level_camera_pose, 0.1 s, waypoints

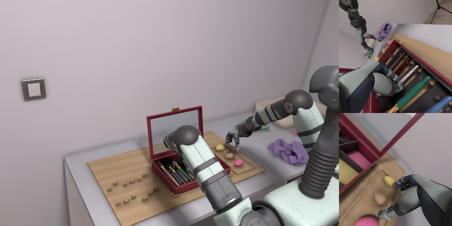R 370 741 1170, 0 100 0, -37 0 93, 72, tips 13 -3 105, 18 81 105, 3 81 105, -10 83 102. L 157 778 1015, -1 100 3, -82 1 -57, 0, tips 13 -30 105, 13 -47 106, 6 -37 57, -8 -35 51. Base. Camera 1670, 4 45 89, 100 -8 0
R592685542500600500463500593072t500500500i500500500m500500500r500500500 L539695504499600503418501443000t500500500i500500500m500500500r500500500 B500500500

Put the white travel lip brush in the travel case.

R592686543500600500462500592071t500501500i500498500m500499500r500499500 L539695504498600504418500443000t501495499i500504499m500500499
